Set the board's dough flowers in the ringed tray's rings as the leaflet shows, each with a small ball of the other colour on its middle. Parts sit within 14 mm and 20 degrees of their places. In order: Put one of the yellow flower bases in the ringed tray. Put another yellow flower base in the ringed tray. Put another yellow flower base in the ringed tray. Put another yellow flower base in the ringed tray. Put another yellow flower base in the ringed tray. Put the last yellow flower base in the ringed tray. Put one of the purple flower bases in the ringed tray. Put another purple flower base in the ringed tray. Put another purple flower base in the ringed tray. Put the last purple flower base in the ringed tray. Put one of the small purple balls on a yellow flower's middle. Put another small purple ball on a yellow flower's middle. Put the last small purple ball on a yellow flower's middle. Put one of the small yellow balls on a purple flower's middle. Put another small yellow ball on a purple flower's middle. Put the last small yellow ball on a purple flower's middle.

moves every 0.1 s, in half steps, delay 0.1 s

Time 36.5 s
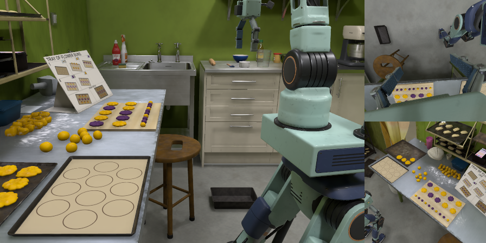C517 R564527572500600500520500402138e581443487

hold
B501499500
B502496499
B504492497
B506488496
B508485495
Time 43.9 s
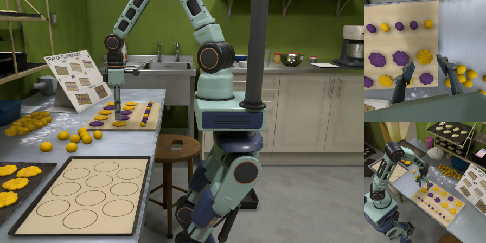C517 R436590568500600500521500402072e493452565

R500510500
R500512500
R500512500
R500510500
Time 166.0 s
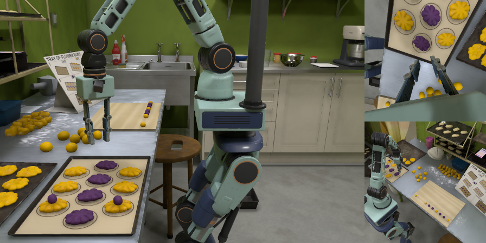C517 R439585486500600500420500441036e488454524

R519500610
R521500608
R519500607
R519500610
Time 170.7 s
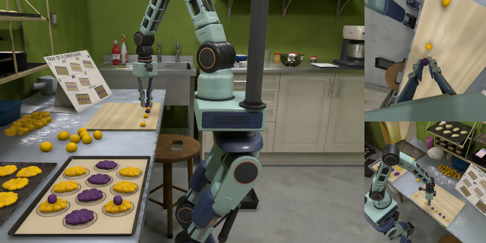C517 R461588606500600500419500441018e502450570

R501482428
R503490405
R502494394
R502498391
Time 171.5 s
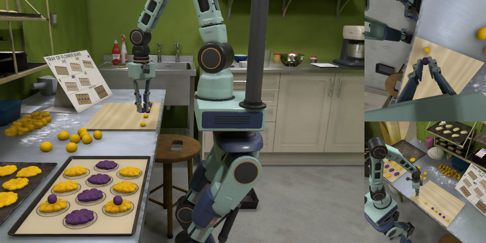C517 R462585568500600501419501441018e510443552

R503500389
R503500389
R501500390
R500500387
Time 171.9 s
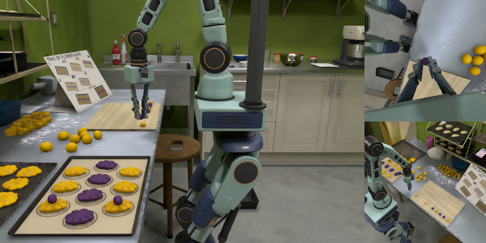C517 R463585544500600501419501441018e513442545

R500502387
R502502388
R502500388
R502500385
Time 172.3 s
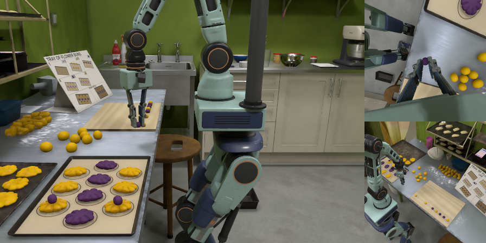C517 R463585520500600501419501441018e510443539

R503500387e468512473
R501500390
R500500387
R503502387
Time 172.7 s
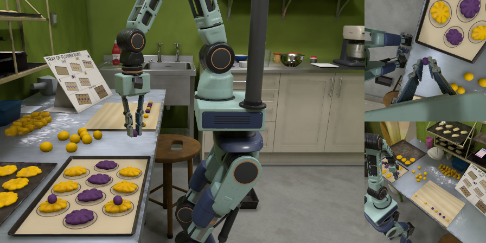C517 R464585496500600501419501441018e504445532

R503500389
R502500391
R502502388497500500500
R502504388
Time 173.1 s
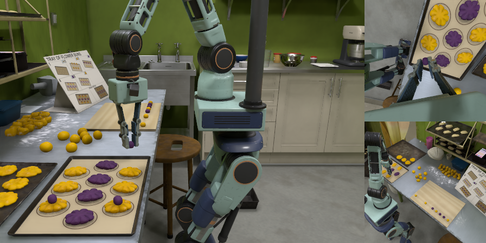C517 R465585471500600501419501441018e497450521

R503510389
R504520395
R502536418
R500550443e474542454
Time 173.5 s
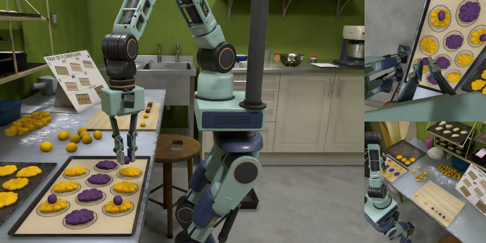C517 R466587447500600501419501441018e492458506

R500546473e479530473
R500534494
R499518501
R499508501499500501514
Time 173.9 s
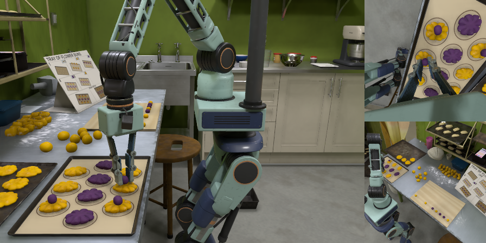C517 R466597440500600501419501441018e487465499

R500502500
hold
hold
hold
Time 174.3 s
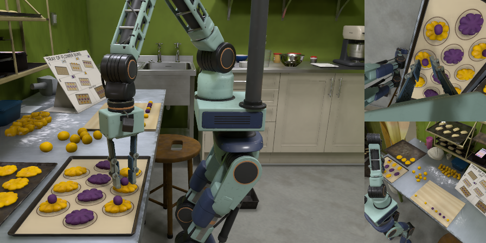C517 R466598440500600500419500441032e487466498

hold
R500480500
R500460506
R499446534
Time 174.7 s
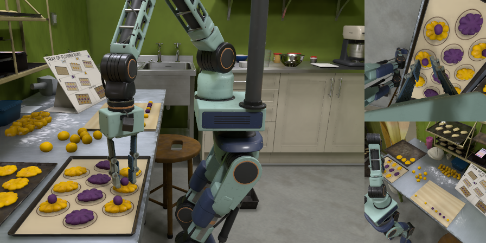C517 R466596440500600500419500441032e488465499

R497446565500500500504
R498462588
R496482602501500499500
R496494608
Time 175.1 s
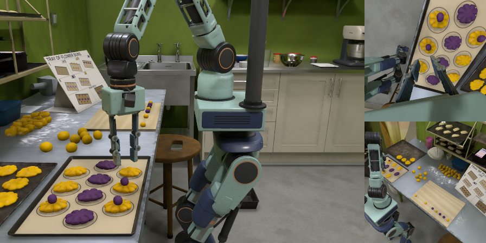C517 R465586452499600499419499441036e493455511

R497496611
R499498608
R498500606
R496502608
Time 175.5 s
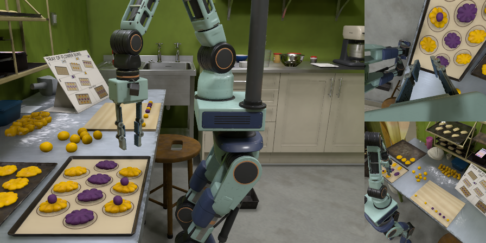C517 R465585476500600499419499441036e499449523

R496500608
R497500611
R497500611
R497500611
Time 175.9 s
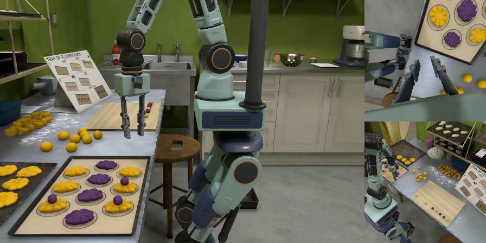C517 R464585499500600499419499441036e506445533

R497500611
R498500609
R498500609
R497500611
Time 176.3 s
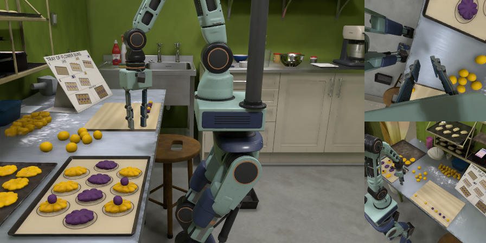C517 R463585523500600499419500441036e511443540

R498500609
R496500608
R496500608
R495500612e493504534
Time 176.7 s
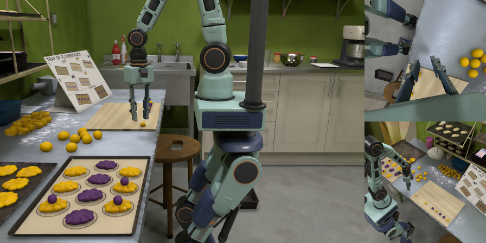C517 R463585547500600499419499441036e512442546

R497498611e490504537
R497500611
R496500608
R497500611
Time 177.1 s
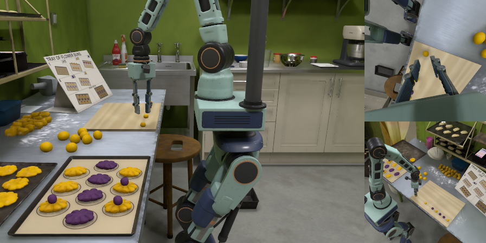C517 R462585571500600499419499441036e510443554

R497500611
R497502611
R496504608
R498508606503500500500
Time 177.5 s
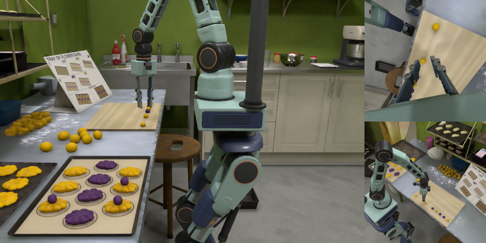C517 R461585594500600499419499441036e506446563

R497514595
R499522572
R498524541
R498514517
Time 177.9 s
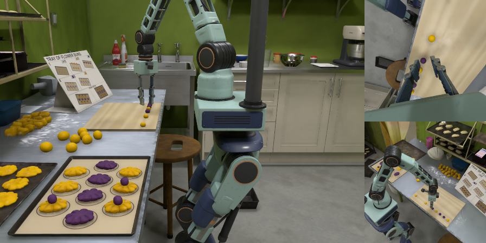C517 R461588615500600499419500441036e501452575

R499504504
hold
hold
R499518501
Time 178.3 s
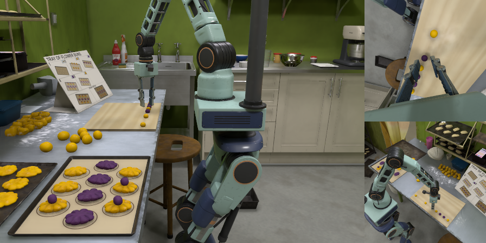C517 R461590617500600500419500441036e500453576

R500534503
R500540503
R500532500500500500482
R500520500
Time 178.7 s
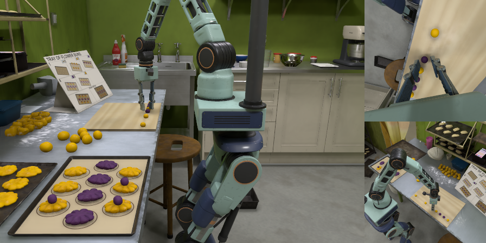C517 R460596617500600500419500441036e497456579

R500508500
R500502500
hold
hold
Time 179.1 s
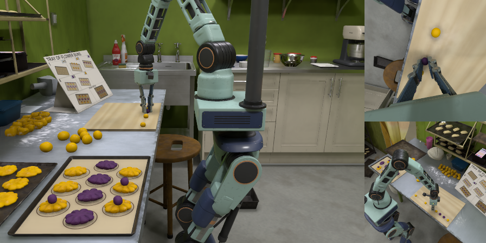C517 R460598617500600500419500441018e496457581

hold
hold
R500498500
R500488500
R500472500
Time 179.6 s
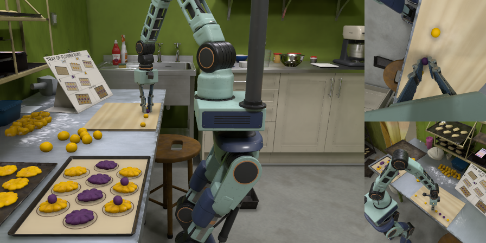C517 R460598617500600500419500441018e496457581

R500456500
R500450500
R500468500
hold
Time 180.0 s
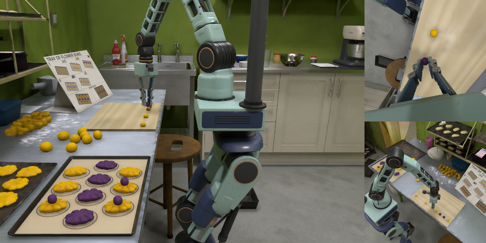C517 R460589617500600500419500441018e500453576

R500500500
hold
R500498497
R496490483
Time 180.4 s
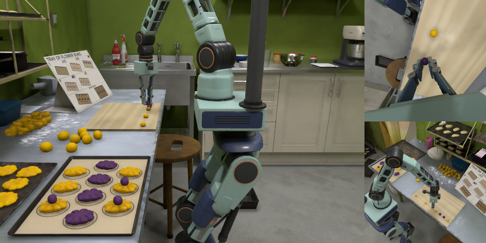C517 R460588617500600500419500441018e501452576

R493482464
R487484431e514482464
R480488403e514480455
R478494391
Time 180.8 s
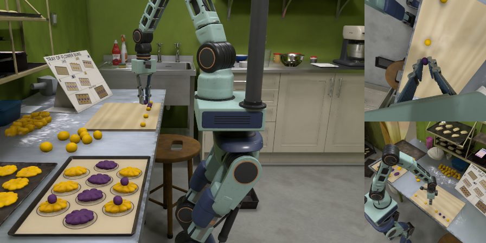C517 R458586606500600500419500441018e503450571

R478496388
R478500391
R478500391
R478500388
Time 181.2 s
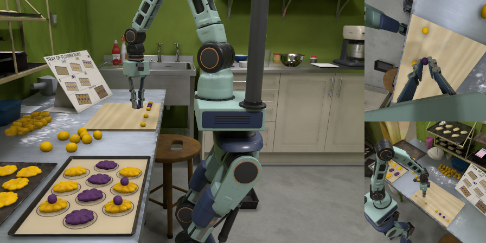C517 R454585583500600501419501441018e504446560

R478500388
R478500391
R478500391
R479500392
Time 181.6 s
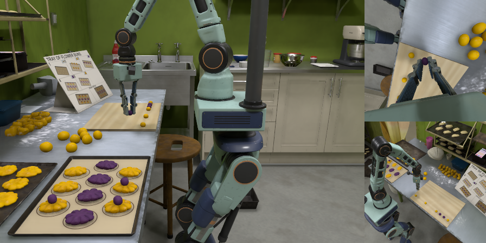C517 R449585558500600501419501441018e503445551

R478500391
R476500389
R478500391
R478500388
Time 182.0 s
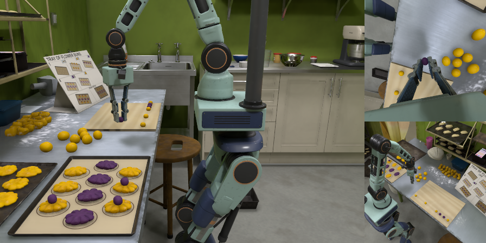C517 R444585534500600501419501441018e500446544

R479500392
R479500389
R479500389
R478500388e470520465
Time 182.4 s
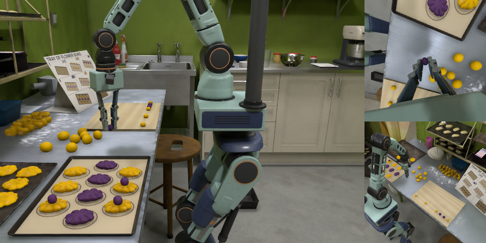C517 R440585510501600501419501441018e494449535

R478500388
R478500393
R479500389
R479500392
